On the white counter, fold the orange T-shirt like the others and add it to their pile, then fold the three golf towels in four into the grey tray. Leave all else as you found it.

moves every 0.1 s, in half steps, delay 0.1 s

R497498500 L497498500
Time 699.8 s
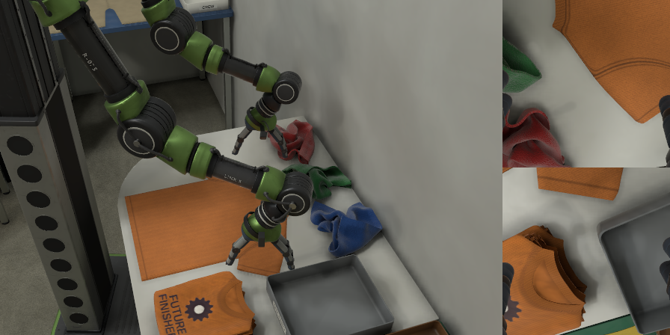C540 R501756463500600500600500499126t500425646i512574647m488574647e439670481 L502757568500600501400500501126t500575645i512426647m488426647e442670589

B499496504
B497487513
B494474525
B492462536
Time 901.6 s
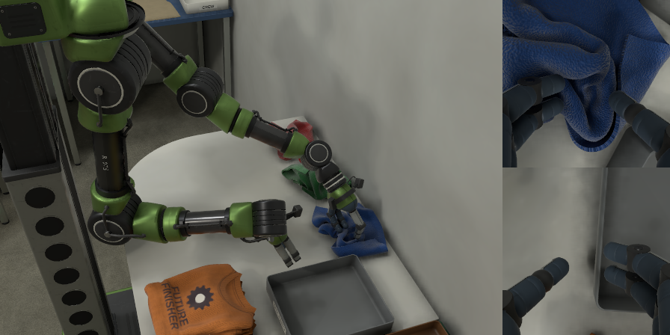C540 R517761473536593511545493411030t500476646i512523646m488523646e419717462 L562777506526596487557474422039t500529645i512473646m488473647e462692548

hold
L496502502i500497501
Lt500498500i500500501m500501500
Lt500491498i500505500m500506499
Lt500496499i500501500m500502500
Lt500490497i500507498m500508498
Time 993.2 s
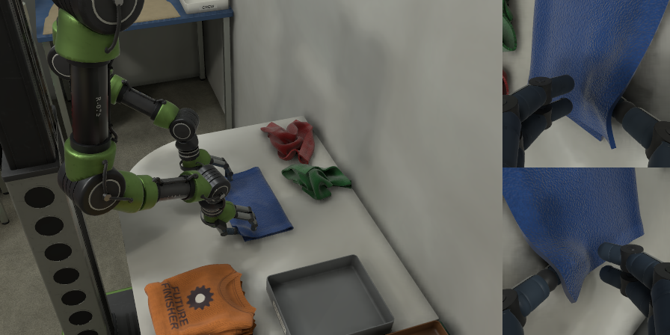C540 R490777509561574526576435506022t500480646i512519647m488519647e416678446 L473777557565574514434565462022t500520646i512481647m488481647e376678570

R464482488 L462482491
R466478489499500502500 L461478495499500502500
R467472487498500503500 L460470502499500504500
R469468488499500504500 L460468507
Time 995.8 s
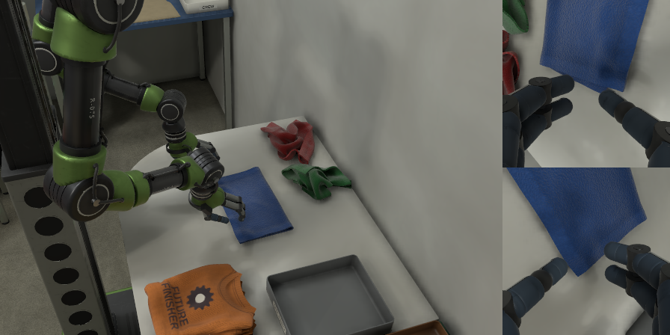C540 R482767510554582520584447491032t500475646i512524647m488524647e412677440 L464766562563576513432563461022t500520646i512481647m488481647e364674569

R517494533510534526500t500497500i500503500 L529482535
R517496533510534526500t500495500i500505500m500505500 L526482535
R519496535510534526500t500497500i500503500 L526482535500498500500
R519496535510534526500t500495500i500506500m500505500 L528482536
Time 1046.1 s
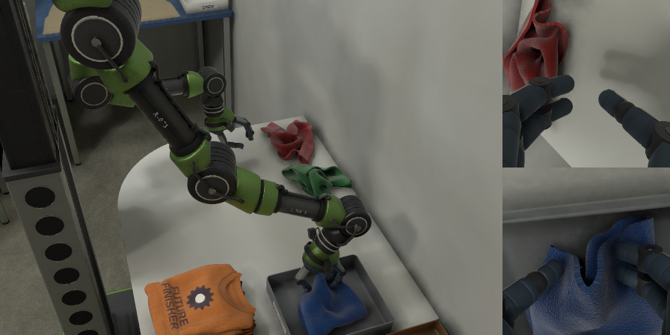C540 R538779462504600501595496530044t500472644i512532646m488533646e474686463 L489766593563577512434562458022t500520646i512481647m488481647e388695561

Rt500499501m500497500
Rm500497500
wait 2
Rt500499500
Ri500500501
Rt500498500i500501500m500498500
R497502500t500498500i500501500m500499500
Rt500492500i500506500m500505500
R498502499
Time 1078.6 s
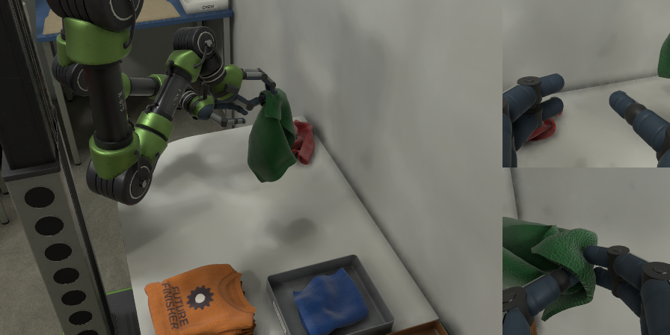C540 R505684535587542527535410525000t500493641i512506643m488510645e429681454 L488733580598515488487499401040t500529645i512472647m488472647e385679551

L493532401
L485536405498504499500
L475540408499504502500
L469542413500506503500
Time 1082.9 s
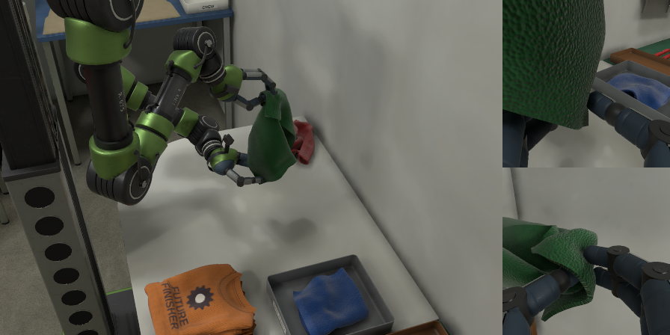C540 R505684535587542527535410525000t500493641i512506643m488510645e429681454 L502742521588514455454500411006t500511642i512488644m488487644e393681566

Lt500503502i500498501m500498501
Lt500493497i500506498m500506498
Lt500481491i500515494m500515494
Lt500503502i500499501m500499501
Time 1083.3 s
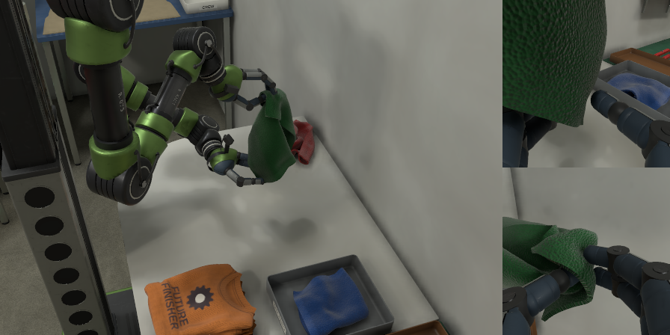C540 R505684535587542527535410525000t500493641i512506643m488510645e429681454 L502742521588514455454500411004t500510642i512489644m488489644e393681566

Lt500499500i500502500m500502500
Lt500488494i500510496m500511496
Lt500476486i500519491m500519491
Lm500518491
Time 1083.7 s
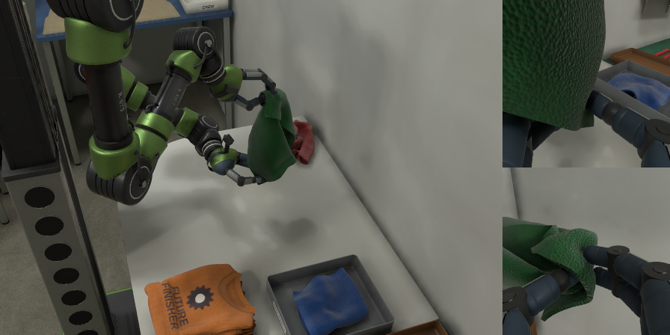C540 R505684535587542527535410525000t500493641i512506643m488510645e429681454 L502742521588514455454500411000t500506641i512493643m488492644e393681566

Li500517492
Lt500480488
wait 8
L498498503
R499500494502498501500 L495498509503500500500
R500500490 L494498518507500500500
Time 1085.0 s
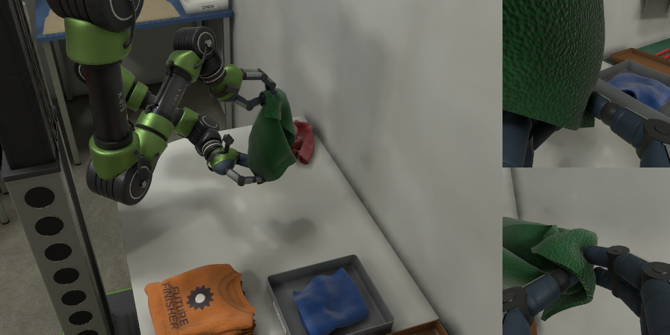C540 R505684535587542527535410525000t500493641i512506643m488510645e429681454 L502742521588514455454500411000t500505641i512493643m488493644e393681566

R501500486503496500500 L490496525510500500500
R503502480503494500500 L488494536514500501500
R505504476504492501500 L486492545517500501500
R505506474504492501500 L483490552520498500500
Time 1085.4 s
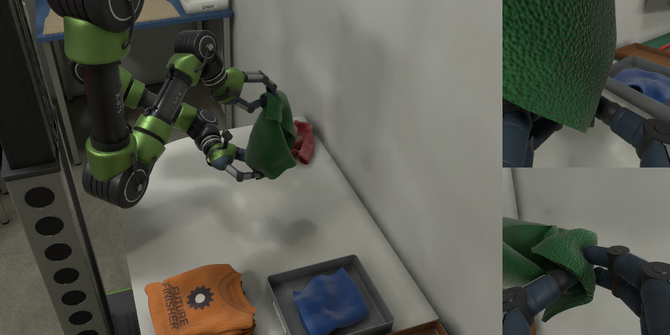C540 R506685533586542530535410525000t500493641i512506643m488510645e427680452 L501742526588517455454505411000t500505641i512493643m488493644e391680566

R508508470507490500500 L483486558523498500500
R506510469507490500500 L482482562526498502500
R507512468507488500500 L484478563527498501500
R507514468507488500500 L482474562529498502500
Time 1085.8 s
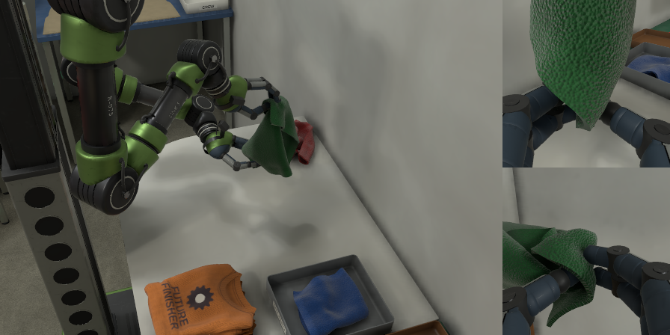C540 R507686529584541536535409524000t500493641i512506643m488510645e423679446 L499740535588522458454515412000t500505641i512493643m488493644e385680564

R506514469507488500500 L483472558530498500500
R508516470507488500500i500483492 L484472553529498502500
R506516472506490502500 L487470550530498500500
R505518474505490504500 L489468544534498501500
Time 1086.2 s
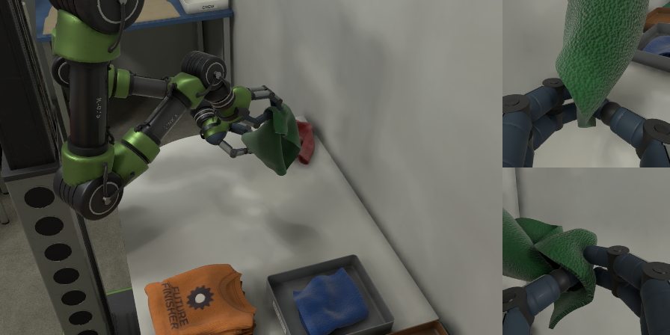C540 R509688524581540543533408522000t500493641i512506643m488510645e416678442 L496736545588529463455529416000t500505641i512493643m488493644e379679561

R505520476502492504500m500479489 L490464543539498502500
R505524476500492503500t500522487 L491458541542498502500
R505526476499494504500 L492452540544498501500
R505530476499494504500 L492446537544498501500
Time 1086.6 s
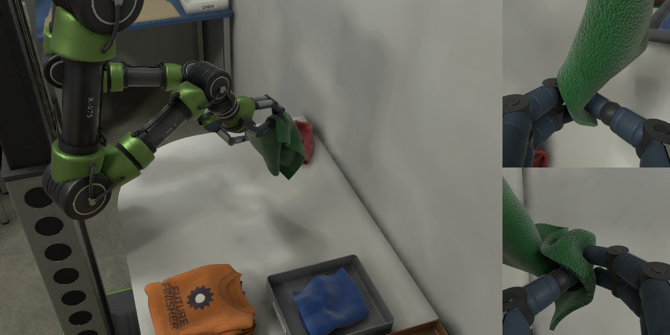C540 R510692520577541548534409523000t500493641i512506644m488510645e411677441 L494730553588537471455548424000t500505641i512493643m488493644e374677558

R505532476499494504500 L493442535546498503500m500517492
R507534478499492504500 L492438534546498503500
R507534480499492504500 L494436531544498501500i500517492
R506534482496492505500 L495436526544498501500t500480488
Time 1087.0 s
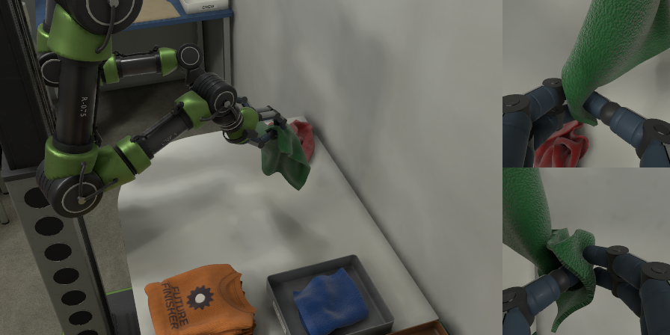C540 R511698516574543551536410524000t500493641i512506644m488510645e407676443 L493720559588544483455565439000t500505641i512493643m488493644e370676558

R504536485496494505500 L496436522544498501500m500517491
R503534487498494506500 L497438518544498501500
R502532491499494504500 L499440512544498501500
R501532496496494505500 L501442506540496500500
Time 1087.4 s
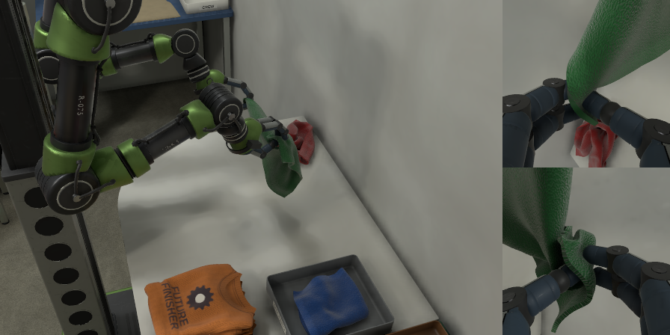C540 R512703514571546553537411527000t500493641i512506644m488510645e406676445 L493712563588547493455577455000t500505641i512493644m488494644e367675560

R498530499495496504500 L502444501537496501500
R499530502494496505500 L504446498533498500500
R498530503494498505500 L504448498532498502500
R496530505494498505500 L504450495529498502500
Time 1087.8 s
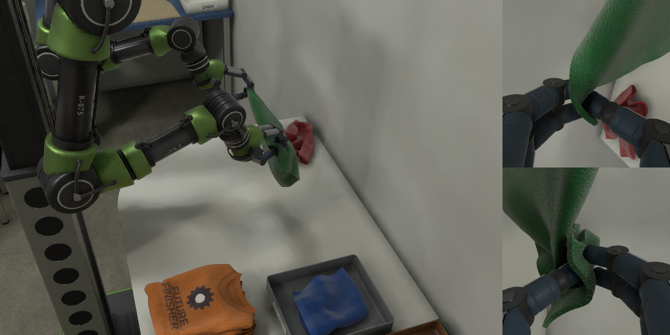C540 R512709514568549554539413530000t500493641i512506644m488510645e406676446 L493701564588548506455586474000t500505641i512493644m488494644e367675566

R495530506492498504500 L505452491529498502500i500517491
R494528508492496504500 L504452488530498500500
R493528510492496504500 L505454486530500500500
R491526511494498505500 L505454484529500502500
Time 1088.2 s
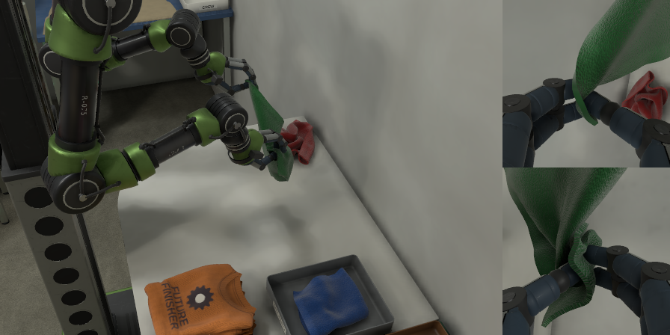C540 R511714515566553553540415534000t500493642i512506644m488510645e408677446 L494694563587547514455588487000t500505641i512493644m488494644e372677570

R490526513494498505500 L506458482526500502500
R490522513494498505500m500479490 L506462482524498501500
R493520512495498504500 L507466480523498500500
R493518510495498504500 L506470482520498500500
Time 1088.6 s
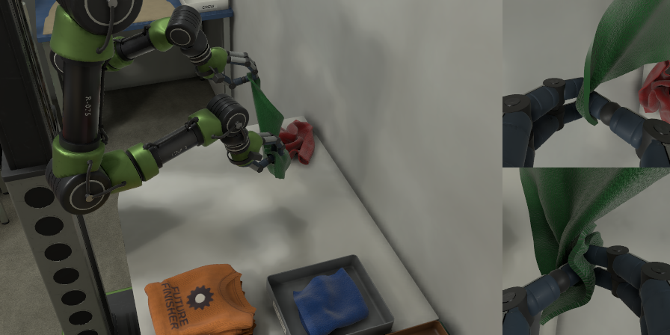C540 R510718517564556552542417537000t500493642i512506644m488510645e410677446 L495687560587545521454589501000t500505641i512493644m488494644e378678572

R493516510 L503474482514500501500
R494510508496498502500 L501480488510500500500
R495508506 L499488492507500500500
L498492496
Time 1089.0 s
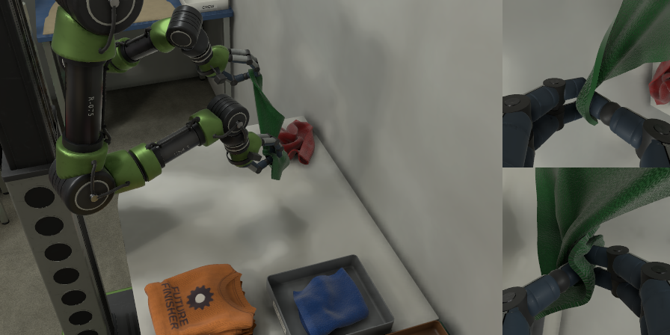C540 R509721519563559552543419540000t500493642i512506644m488510645e412678446 L497683558587542526454588509000t500505641i512494644m488494644e384679572

hold
hold
hold
hold
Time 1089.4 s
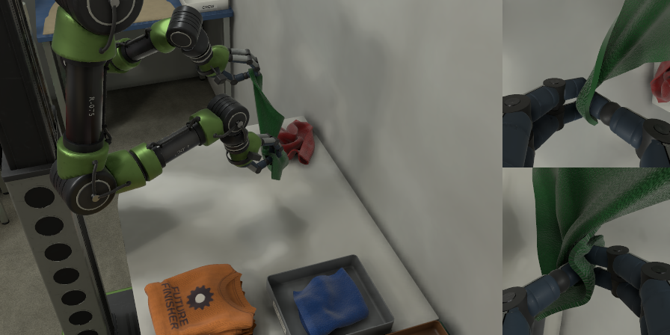C540 R509721519562559551543419540000t500493642i512506644m488510645e413678446 L497682557587542527454588510000t500505641i512494644m488494644e385680572

hold
hold
hold
hold
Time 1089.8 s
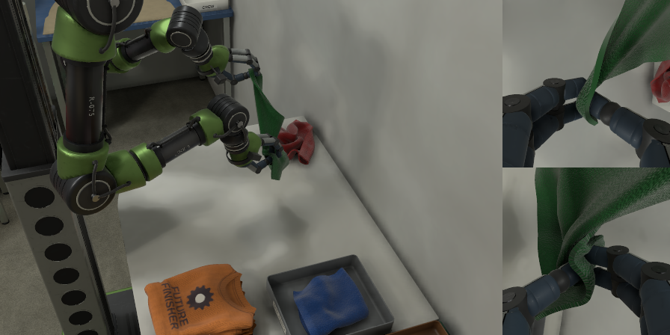C540 R509721519562559551544419540000t500493642i512506644m488510645e413678446 L497682557587542527454588510000t500505641i512494644m488494644e385680572

hold
hold
hold
hold
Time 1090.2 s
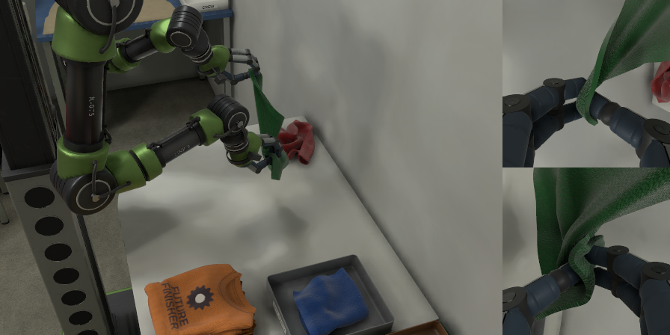C540 R509721519562559551544419540000t500493642i512506644m488510645e413678446 L497682557587542527454588510000t500505641i512494644m488494644e385680572

hold
Rt500521488i500484492
R498498499t500518490i500487493m500483492
Rt500517491i500488494m500484493
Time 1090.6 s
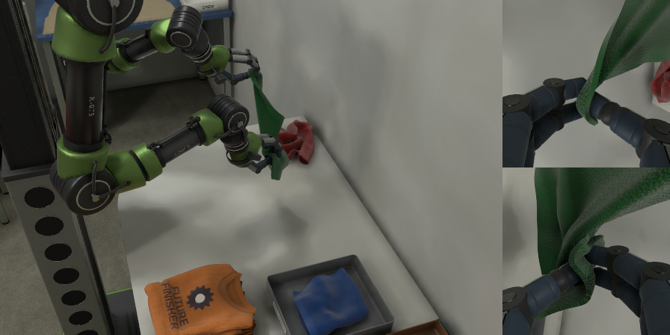C540 R509721519562559551544419540000t500493642i512506644m488510645e413678446 L497682557587542527454588510000t500505641i512494644m488494644e385680572

Rt500513494i500491496m500487495
R500498497t500502500i500500499m500497499
R498498496t500490503i500510502m500507501
Rt500488503i500511502m500509501
Rt500486503i500511503m500509501
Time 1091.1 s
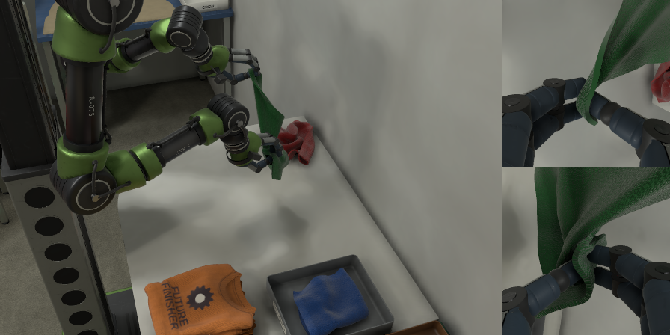C540 R509721519562559551543419540000t500492642i512509644m488511646e413678446 L497682557587542527454588510000t500505641i512494644m488494644e385680572

Rt500494502i500506502m500505501 L498500499m500518491
Rt500498501i500502501m500501501
Rt500498500i500503500m500503500
R497498500
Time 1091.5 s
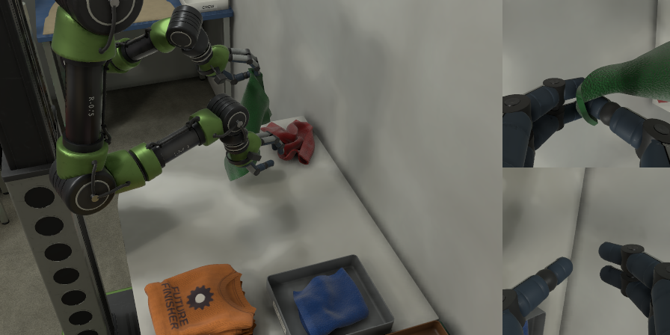C540 R509721519562559551543419540023t500479646i512519647m488519647e412678446 L497682557587542527454588510000t500504641i512493644m488494644e385680572

Rt500498500
hold
Rt500498500i500502500m500502500
R497498498t500496500i500504500m500504500
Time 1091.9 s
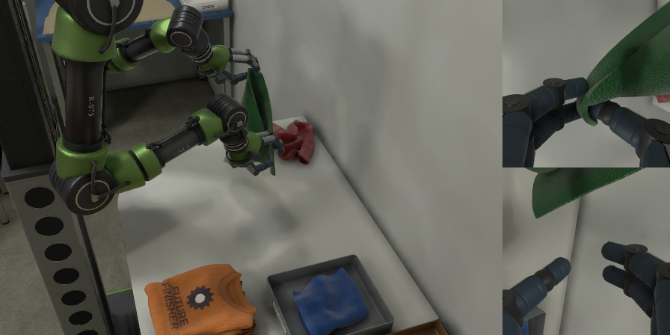C540 R509721519562559551543419540027t500477646i512522647m488522647e412678446 L497682557587542527454588510000t500504641i512493644m488494644e385680572

Rt500498500i500502500m500502500
R495500496t500497500i500503500m500503500
R494500495
R490500490t500498500m500502500
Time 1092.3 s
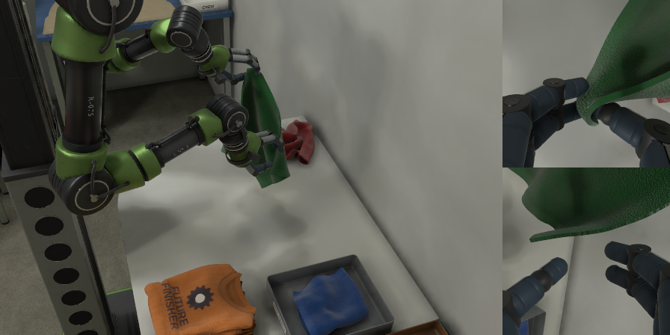C540 R508721519562559551543419540033t500474646i512525647m488525647e412677446 L497682557587542527454588510000t500504641i512493644m488494644e385680572

R487500487t500498500i500502500m500502500
R483502482
R480504480
R477504480
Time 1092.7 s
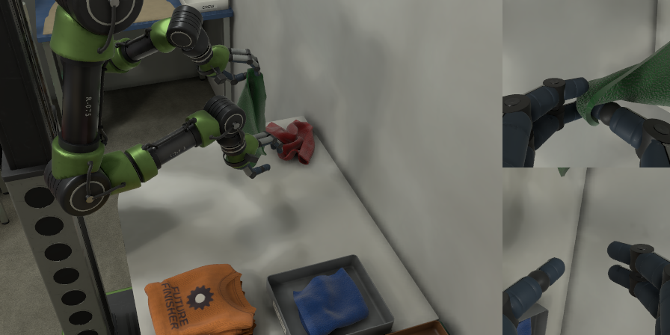C540 R507721517562559551543419540037t500472646i512527647m488527647e410677444 L497682557587542527454588510000t500504641i512493644m488494644e385680572

R475506480
R472508484503500502500
R470512490505498506500
R462526504512496514500
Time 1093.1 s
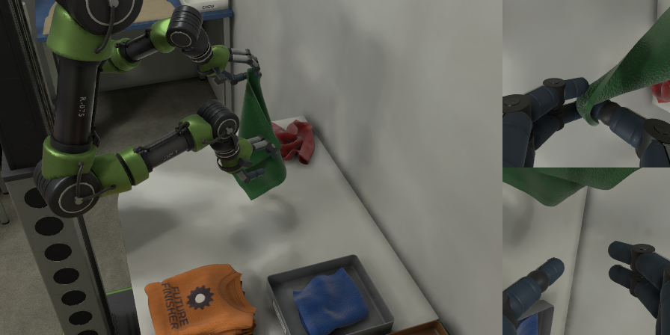C540 R503722514562559551544419540039t500472646i512527647m488527647e406675442 L497682557587542527454588510000t500504641i512493644m488494644e385680572

R453542522519494525500
R445556536524494531500
R440560545527494534500
R440554545528496532500
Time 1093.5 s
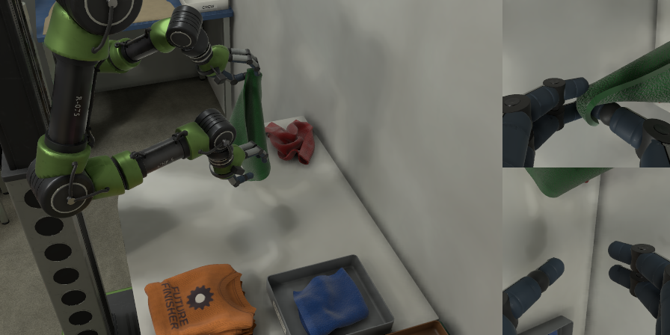C540 R496728516554561558552421534039t500472646i512527647m488527647e404674441 L497682557587542527454588510000t500504641i512493644m488494644e385680572

R443546542530498533500
R446538537531498532500
R450532535531500532500
R456526531531502532500
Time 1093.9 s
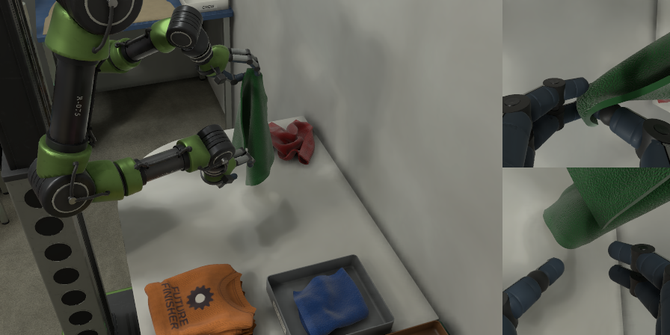C540 R486736524542559569565427522039t500472646i512527647m488527647e404675442 L497682557587542527454588510000t500504641i512493644m488494644e385680572

R458522531532504530500
R461518528531506529500
R465514526531508529500
R471510521532510527500
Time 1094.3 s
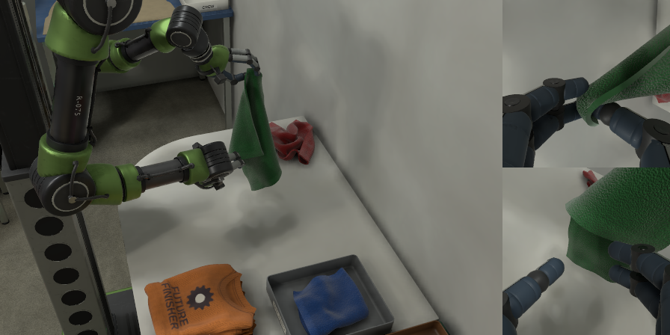C540 R479740530534552579577437508039t500472646i512527647m488527647e404675443 L497682557587542527454588510000t500504641i512493644m488494644e385680572

R478508519532512527500
R482504517530514526500
R486504515530514526500
R489502511530516526500
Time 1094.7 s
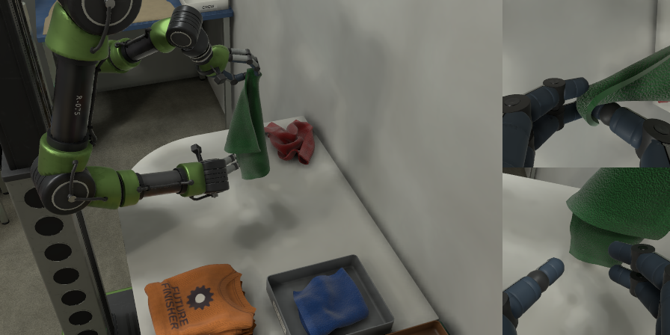C540 R475742533532542585586450492039t500472646i512527647m488527647e404675444 L497682557587542527454588510000t500504641i512493644m488494644e385680572

R494502505532518524500
R499502502530522523500
R504502498529524522500
R508502496527526524500
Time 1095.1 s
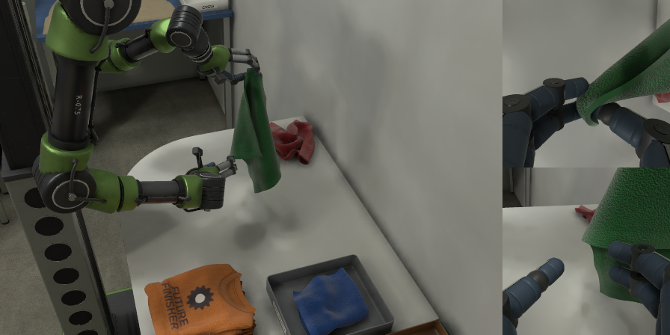C540 R474742535536531588590465475039t500472646i512527647m488527647e404675445 L497682557587542527454588510000t500504641i512493644m488494644e385680572

R510504493527526524500
R513506490526528522500
R517508485524528521500
R519508482521528519500
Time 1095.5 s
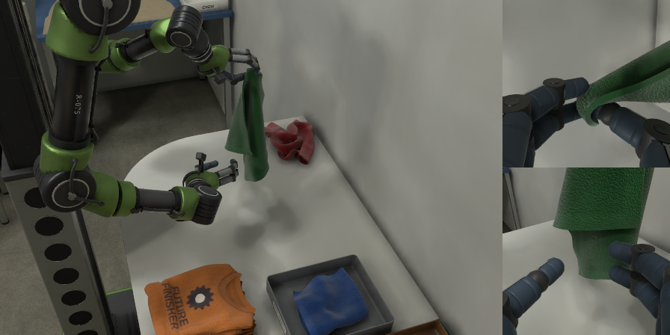C540 R476742534546523586589482458039t500472646i512527647m488527647e404676446 L497682557587542527454588510000t500504641i512493644m488494644e385680572

R520508480519526517500
R516508482516520512500
R511506486511514509500
R506502492506508505500
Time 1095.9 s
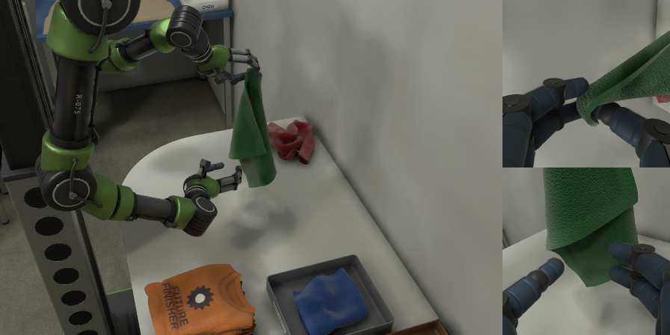C540 R479743531556518581583497444039t500472646i512527647m488527647e405676447 L497682557587542527454588510000t500504641i512493644m488494644e385680572

hold
R501500498
hold
hold
